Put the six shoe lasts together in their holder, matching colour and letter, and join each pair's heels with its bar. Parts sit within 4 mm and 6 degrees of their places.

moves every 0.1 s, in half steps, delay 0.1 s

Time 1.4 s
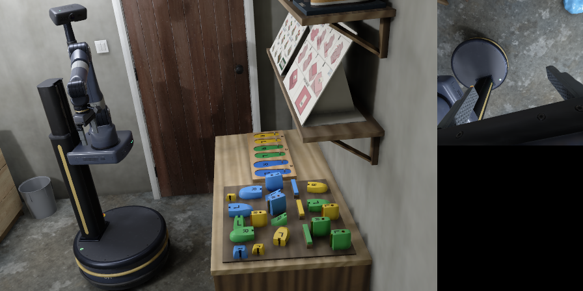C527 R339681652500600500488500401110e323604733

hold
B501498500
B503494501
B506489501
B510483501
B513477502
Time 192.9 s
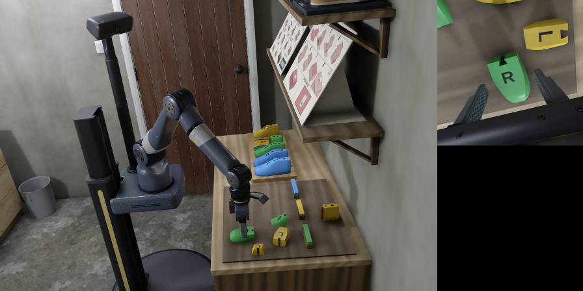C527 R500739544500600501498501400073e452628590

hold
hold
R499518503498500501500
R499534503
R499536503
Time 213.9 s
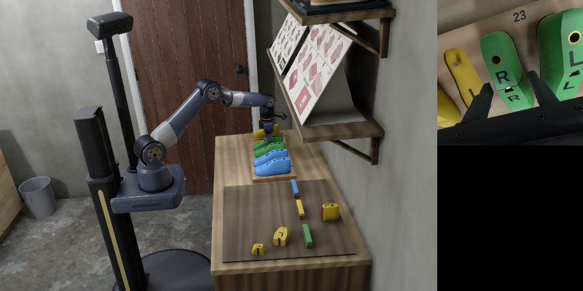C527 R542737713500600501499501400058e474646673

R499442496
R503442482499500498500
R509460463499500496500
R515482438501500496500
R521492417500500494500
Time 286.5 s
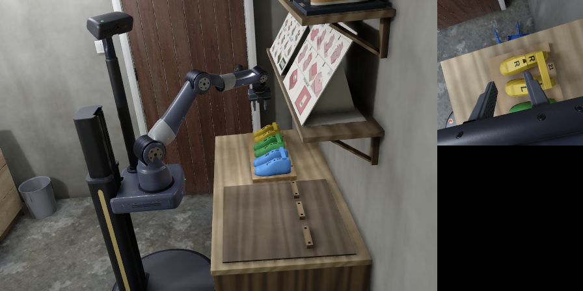C527 R533701741501592539600499500048e463633672

R453498497501500502540
R473504496500500500540
R489502497500500500535
hold
hold
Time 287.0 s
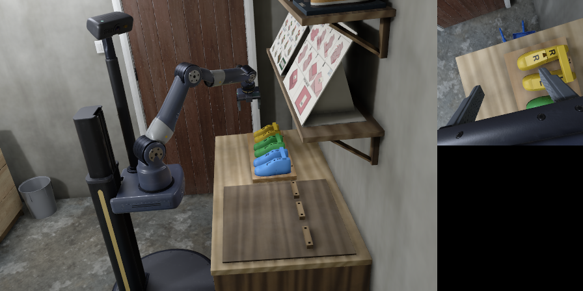C527 R521700741500592539600500500098e455625670

hold
hold
hold
hold
hold
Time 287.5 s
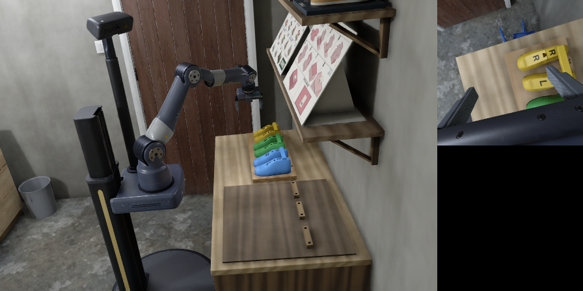C527 R522700741500592539600500500110e455625670

hold
hold
hold
hold
hold
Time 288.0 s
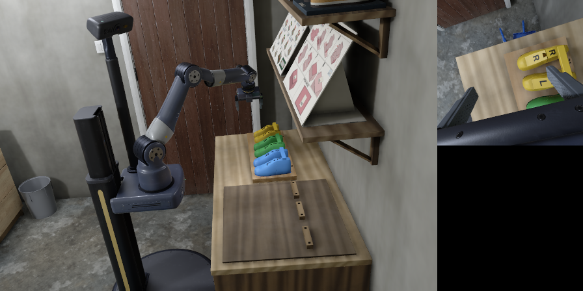C527 R522700741500592539600500500110e455625670

done
